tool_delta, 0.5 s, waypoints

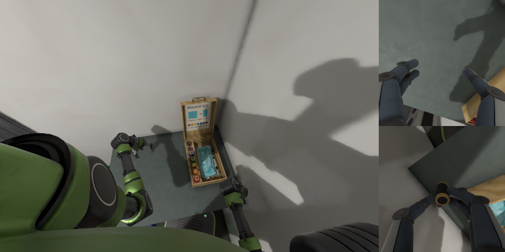R 286 909 139, 10 98 15, -96 6 26, 20, tips 0 -20 145, 12 18 147, -12 18 147. L -315 848 380, 0 100 0, 82 0 57, 89, tips 0 53 146, 12 -53 147, -12 -52 147. Base. Camera 1016, 0 82 58, 100 0 0

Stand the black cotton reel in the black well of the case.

R442590462487496429485t500510497i500492498m500490497 L500500500500500500501t500500500i500500500m500500500 B500500500
